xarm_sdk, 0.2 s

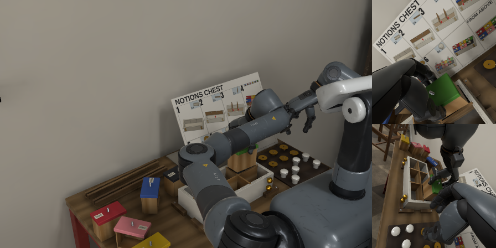R 496 -351 209, 0 2 -100, 48 88 2, 43, tips 17 17 124, 26 77 125, 6 77 124, -13 40 67. L 577 -190 155, -8 5 -100, -99 -9 7, 52, tips 16 -12 124, 27 -80 125, 6 -80 124, -14 -43 58. Base. Camera -333 623 936, 73 -47 -50, -54 -84 0
right.set_servo_cartesian([496.0, -351.1, 208.8, 179.0, -0.6, 151.5])
right.set_gripper_position(381)
right.move_thumb(17.0, 17.0, 123.5)
right.move_index(26.2, 76.5, 124.6)
right.move_middle(5.6, 76.6, 124.5)
right.move_ring(-13.1, 40.3, 66.9)
left.set_servo_cartesian([577.0, -190.0, 154.5, 175.9, 3.2, -85.3])
left.set_gripper_position(463)
left.move_thumb(15.5, -11.5, 123.8)
left.move_index(26.6, -80.1, 125.0)
left.move_middle(5.6, -80.5, 124.4)
left.move_ring(-13.5, -42.5, 57.8)
base.move(0.0, 0.0, 0.0)

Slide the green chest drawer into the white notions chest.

right.set_servo_cartesian([496.0, -351.3, 208.8, 179.0, -0.6, 151.5])
right.set_gripper_position(385)
right.move_thumb(16.6, 16.5, 123.5)
right.move_index(26.2, 76.7, 124.6)
right.move_middle(5.6, 76.4, 124.5)
right.move_ring(-13.1, 40.3, 66.3)
left.set_servo_cartesian([578.9, -191.2, 153.3, 175.9, 3.2, -85.3])
left.set_gripper_position(330)
left.move_thumb(15.8, -18.4, 123.6)
left.move_index(26.5, -76.8, 124.8)
left.move_middle(5.6, -77.0, 124.3)
left.move_ring(-13.4, -42.6, 57.7)
